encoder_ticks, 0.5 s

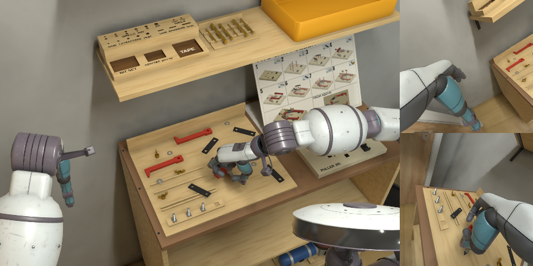R joints 126 43 -82 125 67 -64 44, 644 33 79, 6 7 -100, 71 69 9, 10, tips 24 37 133, 26 79 135, 8 54 93. L joints 143 80 -69 106 87 -93 26, 643 495 318, 0 0 -100, -100 0 0, 119, tips 22 14 152, 30 -130 154, 6 -130 154. Torso joints 283. Base. Camera -136 444 1195, 64 -26 -72, -40 -92 -2
3481,2532,1119,3476,2810,1318,2550,10,24,37,133,26,79,135,8,54,93,3675,2953,1268,3254,3039,992,2342,119,22,14,152,30,-130,154,6,-130,154,283,0,0,2048

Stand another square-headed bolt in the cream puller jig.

3482,2403,1111,3447,2753,1277,2636,10,24,37,133,26,79,135,8,55,92,3676,2952,1268,3255,3039,992,2343,119,22,14,152,30,-130,154,6,-130,154,282,0,0,2048
